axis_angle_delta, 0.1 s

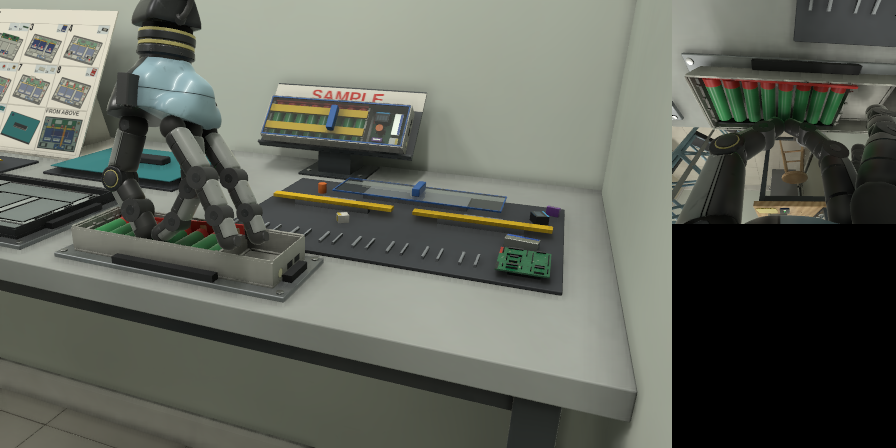R 517 103 49, -17 -20 -97, 72 -69 2, 0, tips 0 -11 175, 30 111 168, 0 9 178, -30 110 168. Base. Camera 467 -522 269, 37 86 -34, 92 -39 2

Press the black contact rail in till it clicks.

position: 0.0 0.0 -0.8; rotation: 0.04 -0.96 0.26 0.1; gripper: 0.0; thumb: 0.0 0.3 -0.1; index: 0.0 -0.2 0.1; middle: 0.0 -0.6 -0.2; ring: 0.0 -0.2 0.1
base: 0.0 0.0 0.0
